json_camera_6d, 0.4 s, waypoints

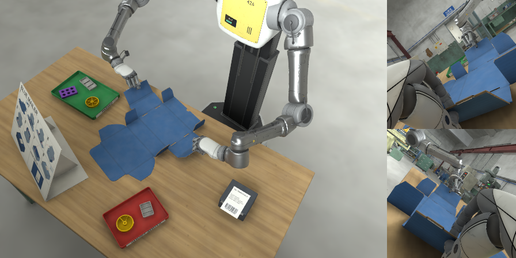R -289 -202 1608, 30 82 48, 59 24 -77, 0, tips 19 43 121, 20 58 122, 7 48 67, -11 47 60. L 15 88 1412, -47 29 83, 72 67 18, 0, tips 19 -43 120, 19 -59 122, 7 -49 67, -11 -47 60. Base. Camera 2052, 4 -59 -81
{"right": {"position": [-0.289, -0.202, 1.608], "rotation": [0.751, -0.515, 0.414, 0.589, 0.238, -0.772], "gripper": 0.000, "thumb": [0.019, 0.043, 0.121], "index": [0.020, 0.058, 0.122], "middle": [0.007, 0.048, 0.067], "ring": [-0.011, 0.047, 0.060]}, "left": {"position": [0.015, 0.088, 1.412], "rotation": [0.506, -0.684, 0.525, 0.720, 0.670, 0.178], "gripper": 0.000, "thumb": [0.019, -0.043, 0.120], "index": [0.019, -0.059, 0.122], "middle": [0.007, -0.049, 0.067], "ring": [-0.011, -0.047, 0.060]}, "base": [0.000, 0.000, 0.000]}

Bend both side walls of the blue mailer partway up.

{"right": {"position": [-0.268, -0.201, 1.569], "rotation": [0.751, -0.520, 0.407, 0.646, 0.452, -0.615], "gripper": 0.000, "thumb": [0.019, 0.049, 0.120], "index": [0.020, 0.054, 0.120], "middle": [0.007, 0.049, 0.067], "ring": [-0.011, 0.047, 0.060]}, "left": {"position": [-0.003, 0.050, 1.398], "rotation": [0.549, -0.662, 0.511, 0.796, 0.601, -0.076], "gripper": 0.000, "thumb": [0.018, -0.047, 0.119], "index": [0.020, -0.054, 0.119], "middle": [0.007, -0.048, 0.068], "ring": [-0.011, -0.047, 0.060]}, "base": [0.000, 0.000, 0.000]}
